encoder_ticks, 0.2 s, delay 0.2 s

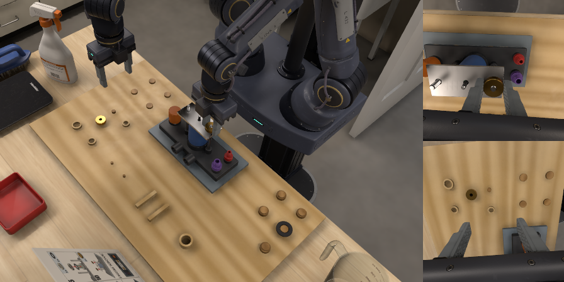R joints 20 26 37 93 -36 74 -64, 470 -217 188, 0 0 -100, -100 -1 0, 69. L joints -78 41 -65 108 21 60 3, 378 55 162, 0 0 -100, 5 100 0, 29. Torso joints 537. Base. Camera 873 507 1014, -44 -39 -81, -73 68 6
2278,2345,2465,3108,1636,2891,1324,69,1164,2516,1308,3277,2282,2732,2083,29,537,0,0,2048

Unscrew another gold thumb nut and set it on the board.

2277,2345,2464,3107,1637,2891,1329,69,1106,2641,1161,3276,2438,2798,2566,0,537,0,0,2048
